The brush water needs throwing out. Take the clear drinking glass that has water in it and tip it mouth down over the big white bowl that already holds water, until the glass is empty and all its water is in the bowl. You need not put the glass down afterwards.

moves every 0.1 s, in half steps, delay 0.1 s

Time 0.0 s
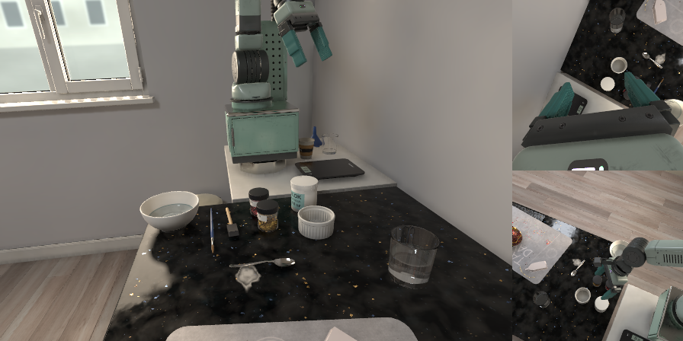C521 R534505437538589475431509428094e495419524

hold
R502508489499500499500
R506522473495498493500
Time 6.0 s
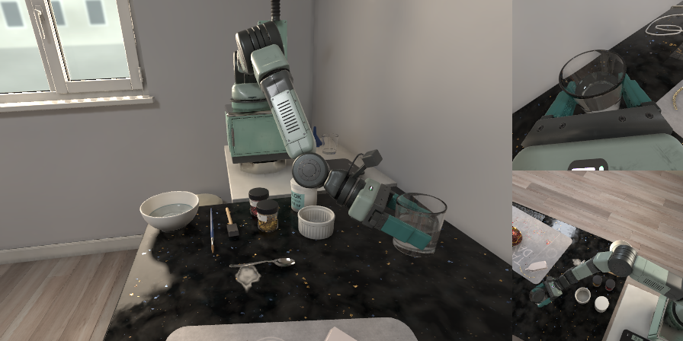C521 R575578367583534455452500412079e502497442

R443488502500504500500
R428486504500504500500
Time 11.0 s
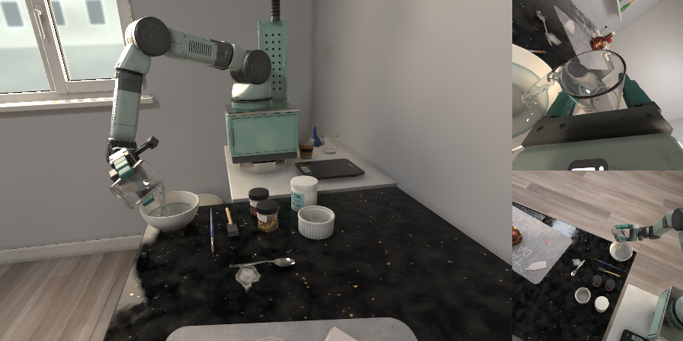C521 R430569403551513415474408470079e424487476

R509496514482500516500
R510494515479500516500
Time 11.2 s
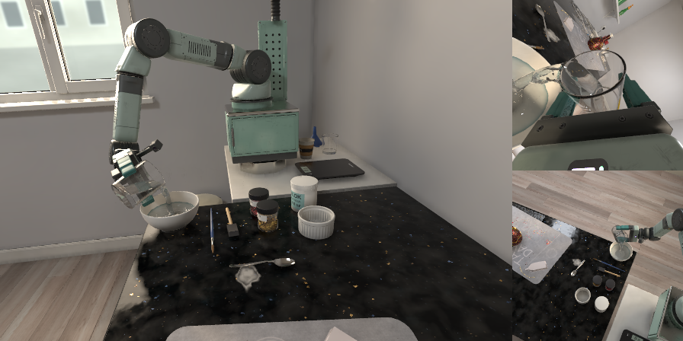C521 R431569404550510414480405477079e423487477

R511496518479498516500
R512496519481498515500
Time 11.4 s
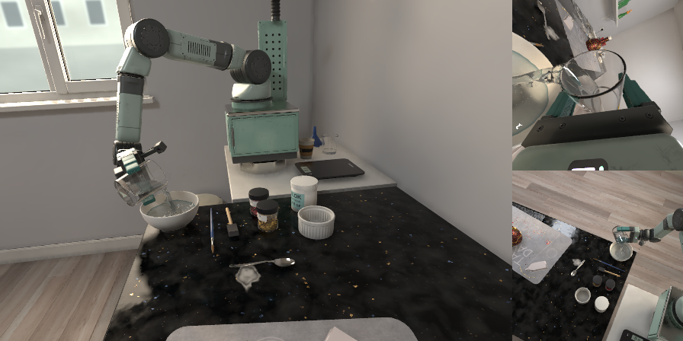C521 R432568406550507414486402484079e423488477

R514496521481500518500
R514496521478500518500
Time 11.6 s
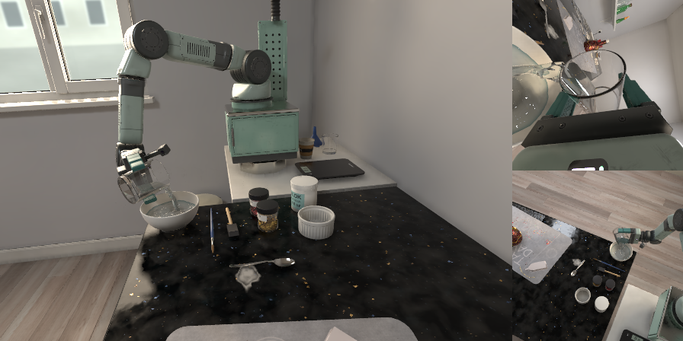C521 R433568408550504414492401490079e422489478

R512496519477500519500
R512496517475500521500
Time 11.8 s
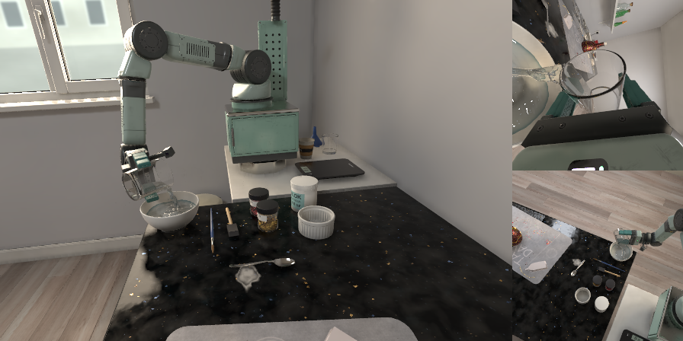C521 R435568410550501413498400498079e421489479

R509498511477500528500
R504500504476500535500
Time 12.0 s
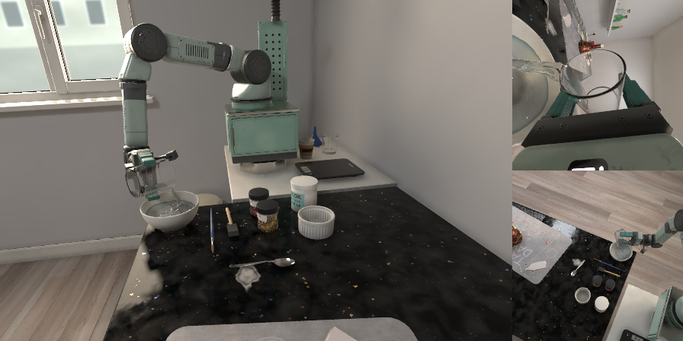C521 R436567412550497413506400507078e420490479

R500498500475502542500
R500498500473502546500
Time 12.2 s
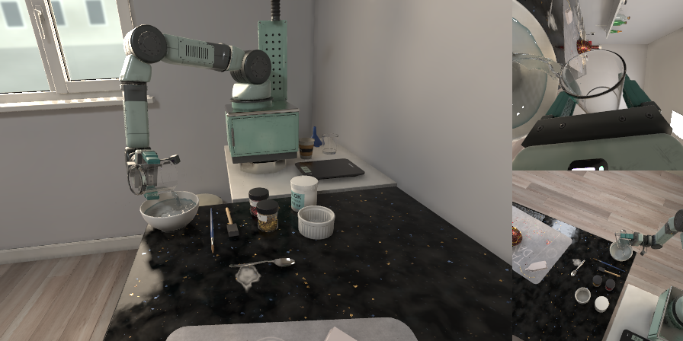C521 R436567412550496414518403515078e420491479

R500498500474502549500
R500500500472502551500
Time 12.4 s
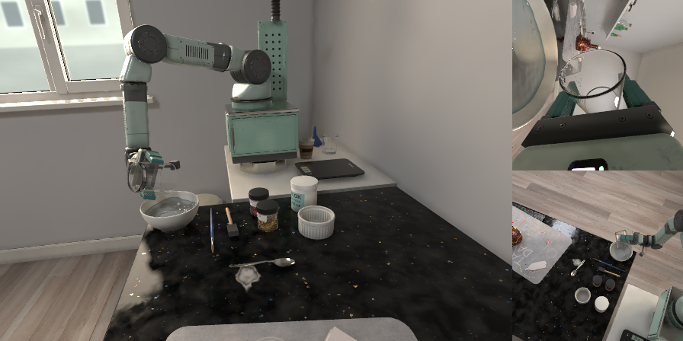C521 R436567412550496413533409524078e420491479

R500500500471504549500
R500500500471504549500
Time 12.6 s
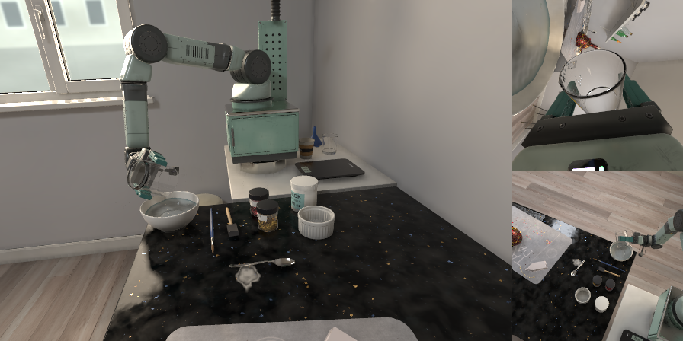C521 R436567412550496414549419532078e421491479

R500500500472502551500e507500490
R500498500474502549500e508498488
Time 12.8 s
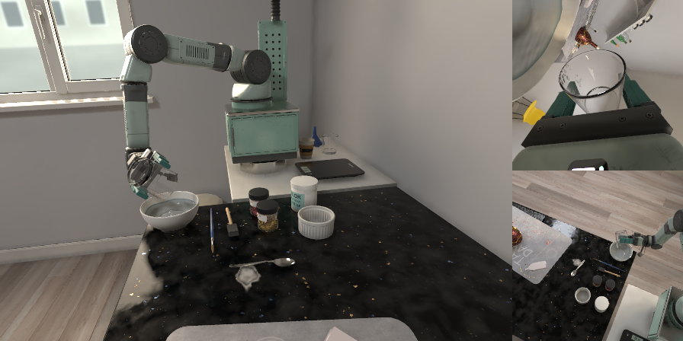C521 R436567412550496413563433539078e421491479

R501498499475502542500
R500498500479502535500
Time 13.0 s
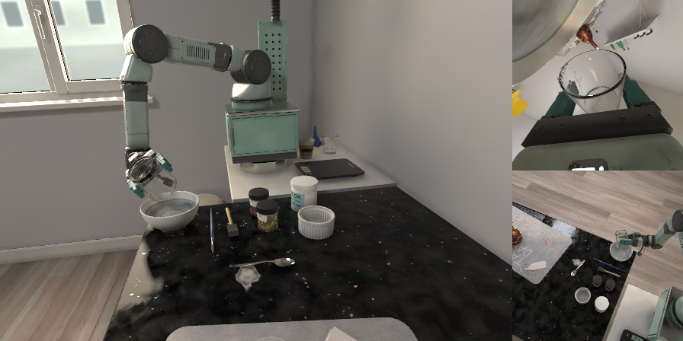C521 R436568412550496413574450545078e422491477

R500500500485502525500
R499500499491500516500
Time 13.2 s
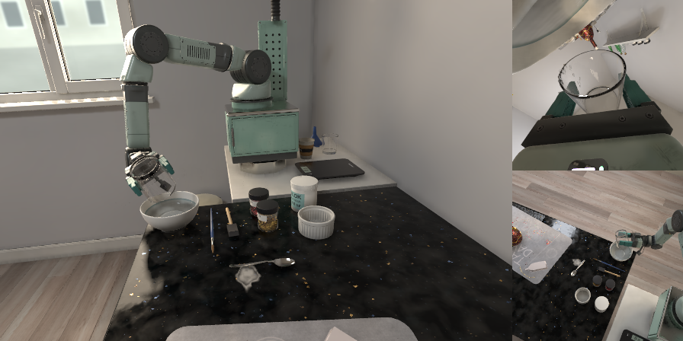C521 R436567412550496413580463548078e422491477

R500500500496500507500
hold
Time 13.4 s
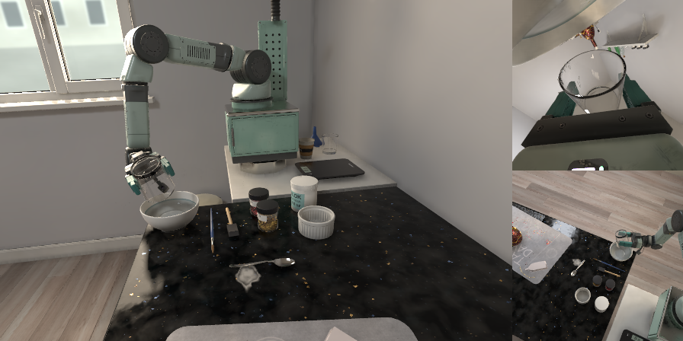C521 R436568412550496413582470549078e422491477

R500498500
hold
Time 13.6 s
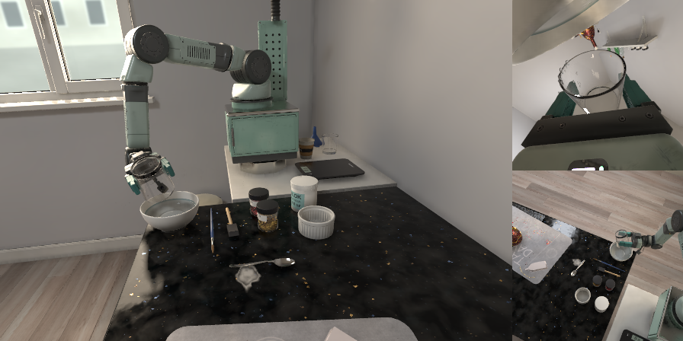C521 R436568412550496413582471549078e422491477

hold
hold
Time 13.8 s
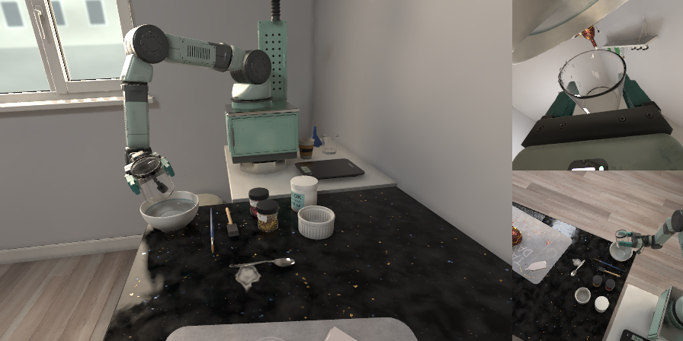C521 R436567412550496413582471549078e422491477

hold
hold
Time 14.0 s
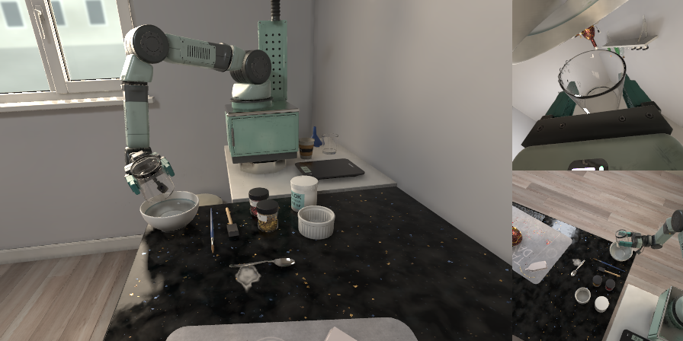C521 R436567412550496413582471549078e422491477

hold
hold
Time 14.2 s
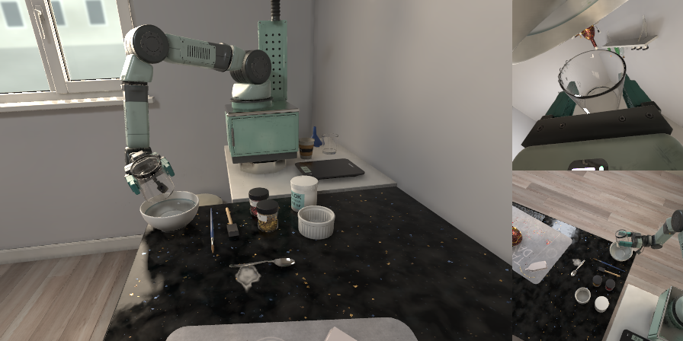C521 R436567412550496413582471549078e422491477

hold
hold
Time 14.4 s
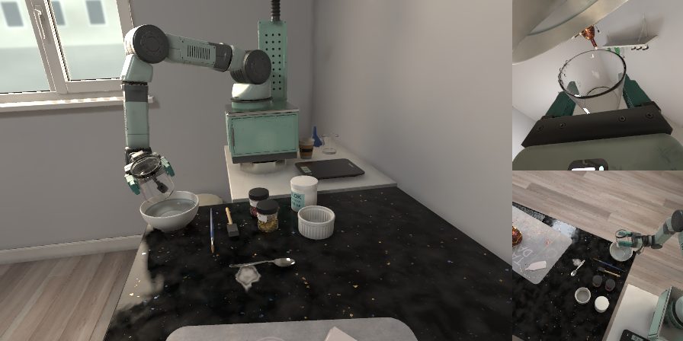C521 R436567412550496413582471549078e422491477

hold
hold
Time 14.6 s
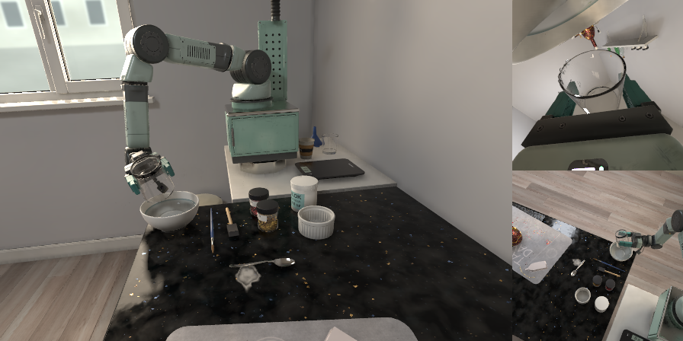C521 R436567412550496413582471549078e422491477

hold
hold
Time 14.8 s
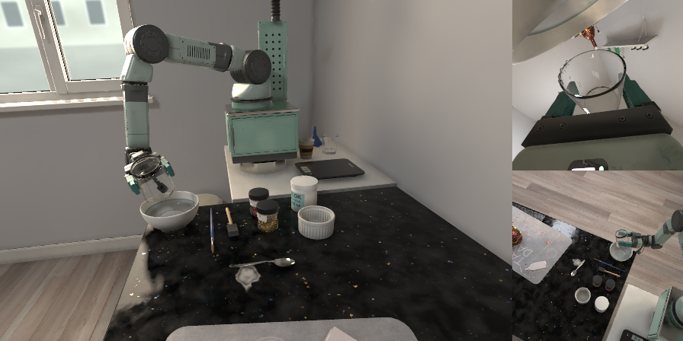C521 R436567412550496413582471549078e422491477

hold
hold
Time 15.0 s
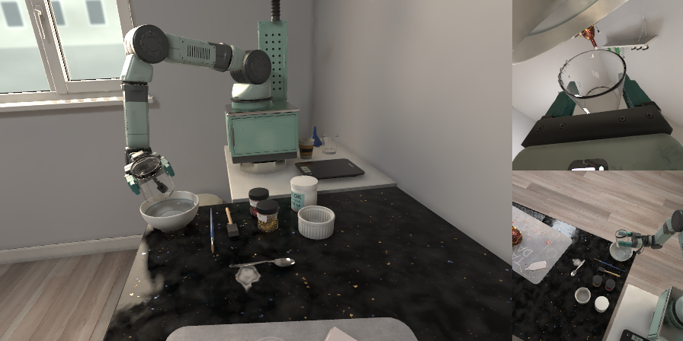C521 R436567412550496413582471549078e422491477

done
